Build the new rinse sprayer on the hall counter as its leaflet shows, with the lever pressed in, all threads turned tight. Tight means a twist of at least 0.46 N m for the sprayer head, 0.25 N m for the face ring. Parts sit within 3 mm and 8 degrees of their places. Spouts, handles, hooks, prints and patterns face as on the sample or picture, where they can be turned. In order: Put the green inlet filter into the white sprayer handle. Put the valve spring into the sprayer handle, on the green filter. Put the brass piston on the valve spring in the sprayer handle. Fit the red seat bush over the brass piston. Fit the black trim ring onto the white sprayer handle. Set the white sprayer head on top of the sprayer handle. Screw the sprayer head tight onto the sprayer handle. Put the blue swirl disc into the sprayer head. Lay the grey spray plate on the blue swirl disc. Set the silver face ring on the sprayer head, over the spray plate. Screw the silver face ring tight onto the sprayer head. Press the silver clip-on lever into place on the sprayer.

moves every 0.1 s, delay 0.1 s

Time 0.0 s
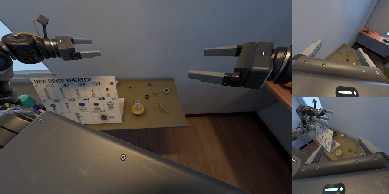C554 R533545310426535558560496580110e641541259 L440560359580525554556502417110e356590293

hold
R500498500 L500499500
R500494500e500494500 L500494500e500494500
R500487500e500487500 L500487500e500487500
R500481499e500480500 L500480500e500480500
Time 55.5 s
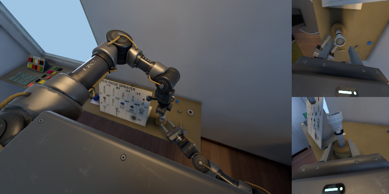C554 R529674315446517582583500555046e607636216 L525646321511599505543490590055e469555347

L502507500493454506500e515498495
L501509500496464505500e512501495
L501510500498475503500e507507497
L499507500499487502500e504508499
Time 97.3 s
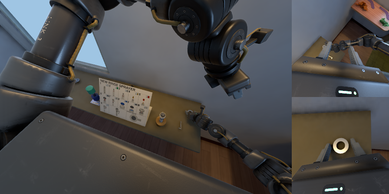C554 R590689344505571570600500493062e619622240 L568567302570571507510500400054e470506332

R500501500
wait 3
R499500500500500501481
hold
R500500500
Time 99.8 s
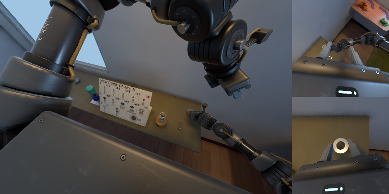C554 R587679341502571570600501497047e624618238 L568567302570571507510500400054e470506332

R451469470500487500500
R446471469500487500500
R446473469499487500500
R445473469499487500500
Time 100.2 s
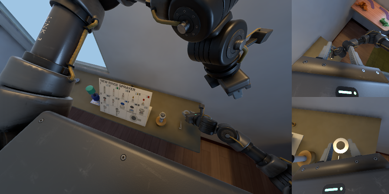C554 R569666330490571570599500514047e627616236 L568567302570571507509500400054e470506332

R445475469500488500500
R443475469500487500500
R445478473500488501500
R449480478499488501500
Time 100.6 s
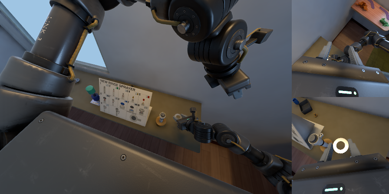C554 R547655317479571567595500530047e623617242 L568567302570571507510500400054e470506332

R461488488499490500500
R474494497499493499500
R486500501
hold
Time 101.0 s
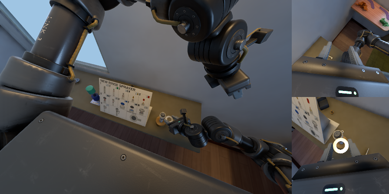C554 R531649311469571564590500543047e617614258 L569567302570571507510500400054e471506332

hold
hold
hold
R496501509
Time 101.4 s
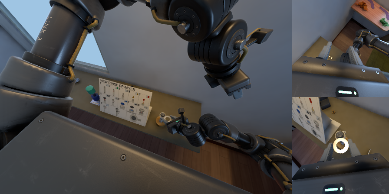C554 R530649311469571563590500544047e616613261 L568567302570571507510500400054e470506332

R491502517
R490502520
R491502518
R493503515
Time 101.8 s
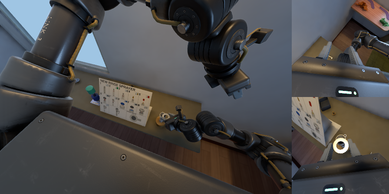C554 R527649316469571563590500544047e613614263 L568567302570571507510500400054e470506332

R494503511
R496503508
R497502505
R498503503
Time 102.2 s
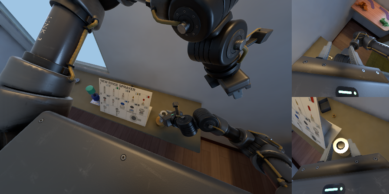C554 R525650322469571563590500544047e610615265 L568567302570571507510500400054e470506332

R499504501
R500507500
R500508499
R500507499
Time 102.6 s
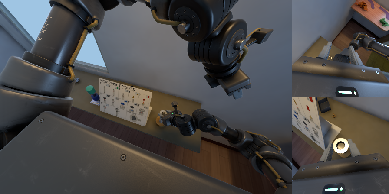C554 R525652323469571563590500544047e610616263 L568567302570571507510500400054e470506332

R500505499
R500504500
R500503500
hold
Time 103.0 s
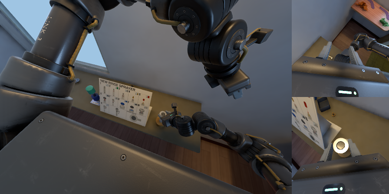C554 R524654322469571563590500544047e610618261 L568567302570571507510500400054e470506332

hold
hold
R500500500500500500511
hold
hold
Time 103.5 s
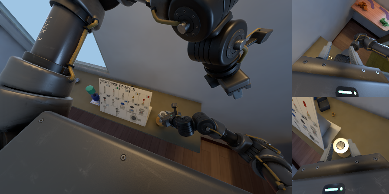C554 R525655322469571563590500544047e610618260 L568567302570571507510500400054e470506332

hold
hold
hold
R501490495500499500488 L496507502494493501506e500500500
R504480490501499501500 L492516504487486503500e500504503
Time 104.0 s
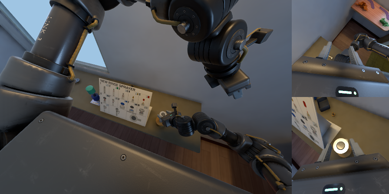C554 R525655322469571563590500544058e610618261 L568567302570571507510500401054e470506332

R506476491503498501500 L487525506479478505500
R507480494505495502500 L484531507474472506500
R507490497506489504500 L482534507472467507500
R509501496508485506500 L482534508472465507500
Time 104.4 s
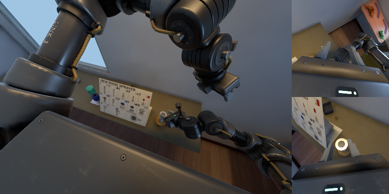C554 R527646319464568564587500549046e614614261 L563577304563577506542473413060e471510334

R512512488511485508500 L483534507473463507500
R514521479514488510500 L482535507474462508500
R515532472517495512500 L481536507475461508500e503518506
R514540470519503514500 L479537508476459508500
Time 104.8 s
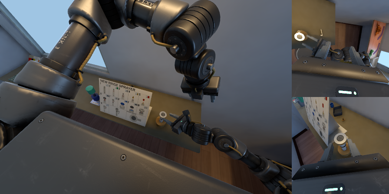C554 R531651313445553565577501564046e622621235 L556591308551586505580455461060e471518338

R509543477518511512500 L479537509478459508500
R503540488517516510500 L478538509479458509500
R493534503514516508500 L478539510481457509500
R488527515511513506500 L478539511483457508500
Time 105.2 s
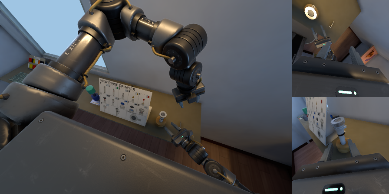C554 R534667306449527582585500553046e613632206 L547606311538592504589462525060e472527342

R485519521507509504500 L478541511484456508500
R487512521504505502500 L478541511485455509500e501526505
R492505514 L478541509487455509500e502524503
L479541509489454510500e504517501
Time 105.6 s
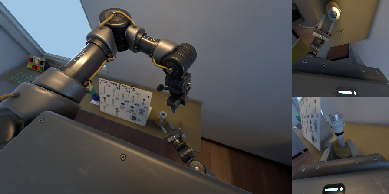C554 R529674314457517589590500544046e598641205 L539622315525597502559483579060e472539344

L479542509491454510500e505518500
L479541509493455510500e502523502
L479542508494456509500e502530501
L481539508496458509500e506521498
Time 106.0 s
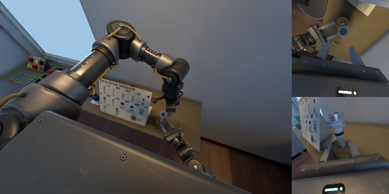C554 R528673314457517589590500544046e596641207 L530639319509600501501499600060e473547345

L487531506498467507500e508513497
L492522502499477505500e506510497
L497511500500488503500e504506500
Re499500500 L499503500500495501500
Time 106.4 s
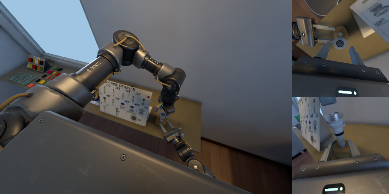C554 R528674314457517589590500544046e596641206 L525650321500600500460500592060e475554344

hold
hold
R499502500
hold
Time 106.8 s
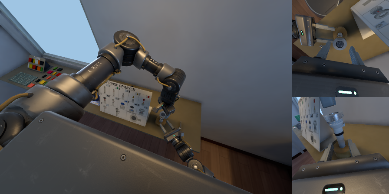C554 R528674314457517589590500544046e596641206 L525651321500600500458500591060e476555344

hold
L501500500
hold
hold
hold
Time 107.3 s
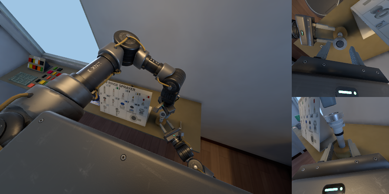C554 R528674314457517589590500544046e596641206 L525650321500600500459500591060e476555344

R497502508 L500507499
R494504515 L500514498
R491504519 L499517499
R491504519 L499515500
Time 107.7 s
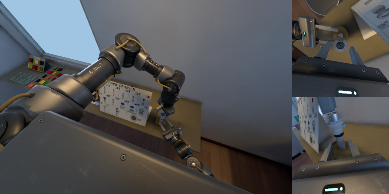C554 R527675318457517589590500544046e594642209 L525654321500600500459500591060e476557344

R491503517
R493503514 L500503499
R496502508
hold
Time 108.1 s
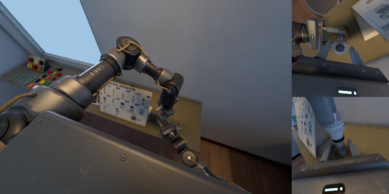C554 R524676324457517589590500544046e591643215 L525657321500600500459500591060e477559343

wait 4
L499501500
hold
hold
hold
R500500500500500500460 L500500500500500500481
R500500500500500500460
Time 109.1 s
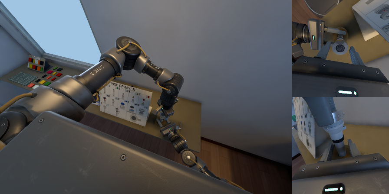C554 R523676325457517589590500544046e590644216 L525657321500600500459500591060e476560344

R500500500500500500460
R500500500500500500464
hold
hold
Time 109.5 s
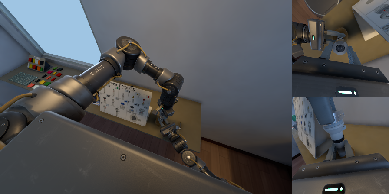C554 R523676325457517589590500544024e590644216 L525657321500600500459500591047e476560344

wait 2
L500501500500522500500
L500501500500543500500
L500501500500555500500
L500501500500556500500e507487498
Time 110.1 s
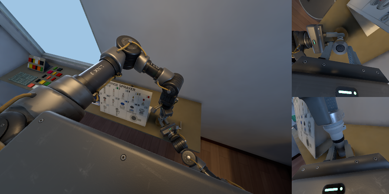C554 R524676325457517589590500544023e590644216 L525657321500600500485500599047e477558343

L500501500500557500500
L500501499500557500500
L500501499500556500500e508485496
L500501499500556500500
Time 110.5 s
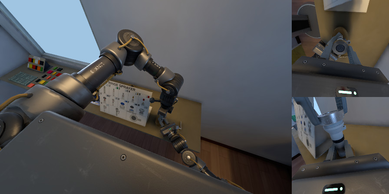C554 R523676325457517589590500544023e590644216 L525657321500600500559500581047e479553343

L500501499500556501500
L499501499500556501500
L499501499500556500500
L499501500500556500500e504495497
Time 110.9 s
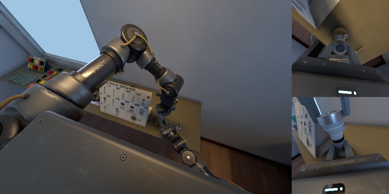C554 R523676325457516589590500544023e590644216 L525658321500600500599500516047e482549341

L499501500500557501500
L499501500500556501500e500503500
L499501499500556501500
L499501499500556500500e500502500
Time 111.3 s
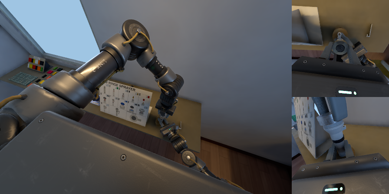C554 R523676325457517589590500544023e590644216 L525657321500600500581500441047e483546340

L499501500500557500500e500500500
R500501500 L498501500500556501500
L498501500500556501500e500502500
L499501500500556500500
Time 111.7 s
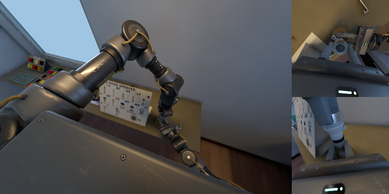C554 R523676325457517589590500544023e590644216 L525657321500600500517500401047e484546340

L499501500500556500500e497505502
L499501500500556500500
L499501500500556500500e500502500
L499501500500556500500e500499500
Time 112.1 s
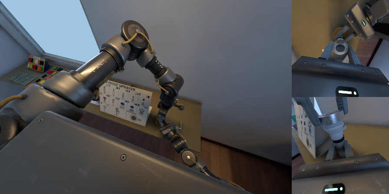C554 R523676325457517589590500544023e590644216 L525657321500600500442500418047e483546340

L499501501500556500500e500503500
L500501501500556500500e500499500
L500501501500556500500
L500501500501553500500
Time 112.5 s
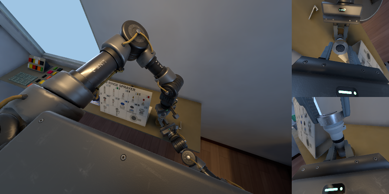C554 R523676325457517589590500544023e590644216 L525657321500600500402500482047e483546340

L500501500501535500500
hold
hold
L500500501500500500500
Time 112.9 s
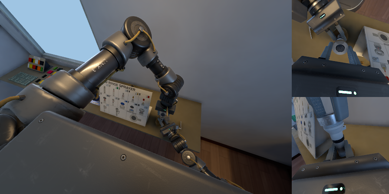C554 R523676325457517589590500544023e590644216 L525657321500600500405500532047e485543339

hold
hold
L500500500500492500510
L500500500500481500500
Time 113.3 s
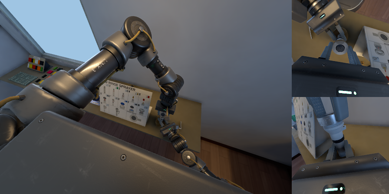C554 R523676325457517589590500544023e590644216 L525657321500600500405500532047e485543338

L500501500500463500500
L500501500500448500500
L500500500500441500500
L499500500500439500500
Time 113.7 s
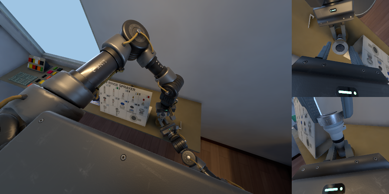C554 R523676325457517589590500544023e590644216 L525657321500600500401500486057e483547340

L499501500500438500500
L500501500500438500500
L500501500500438500500
L500500500500438500500e494512503
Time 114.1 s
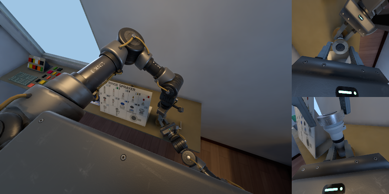C554 R523676325457517589590500544023e590644216 L525657321500600500445500416057e479553342

L500501500500438500500
L500500500500438500500
L500501500500439501500
L500500500500438501500
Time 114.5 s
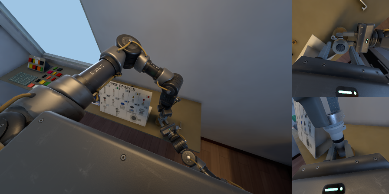C554 R523676325457517589590500544023e590644216 L525657321500600500528499404057e477559344

L500501500500438500500e498512500
L500501500501438500500e500500500
L500501500500438500500
L500500500500439500500e500499500
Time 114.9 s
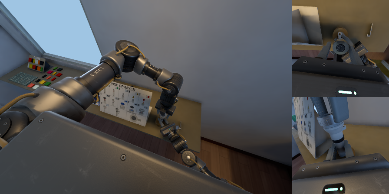C554 R523676325457517589590500544023e590644216 L525657321500600500591500459057e475562344

L500500500500439500500e500498500
L500500500500438500500
L500501499500438500500e500499500
L499501500500438500500
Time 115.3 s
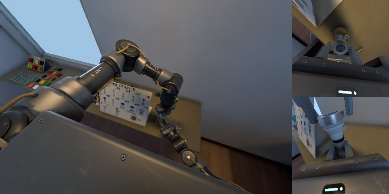C554 R523676325457517589590500544023e590644216 L525657321500600500591500541057e475563344

L500500501500439500500e501495500
L500501500499438500500e500500500
L500500500500438500500e503497499
L500500499500438500500e500499500
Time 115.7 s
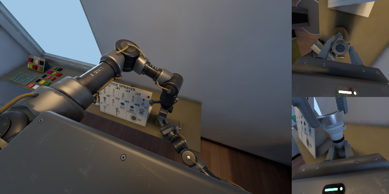C554 R523676325457517589590500544023e590644216 L525657321500600500527500596057e475562344

L500500500500438500500
L500500500500443500500e496507501
L500501500500462500500
L500501500500484500500
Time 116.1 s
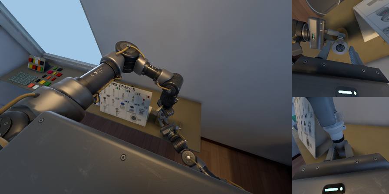C554 R523676325457517589590500544023e590644216 L525657321500600500446500584057e475564344

L500501500
hold
hold
L499500500500504500485
